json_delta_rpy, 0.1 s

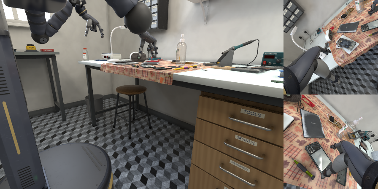R 558 -68 833, 1 0 -100, 100 -5 1, 96, tips 15 -11 123, 24 101 126, 6 106 125, -10 40 67, -21 39 59. L 393 289 961, 0 0 -100, -100 0 0, 96, tips 15 12 123, 23 -106 124, 6 -106 125, -10 -40 67, -21 -39 60. Base. Camera -69 -724 856, 63 72 -29, 75 -66 0

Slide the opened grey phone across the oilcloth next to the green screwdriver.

{"right": {"position": {"x": 5.4, "y": 7.7, "z": -7.0}, "rotation": {"roll": 0.1, "pitch": 0.0, "yaw": 0.4}}}
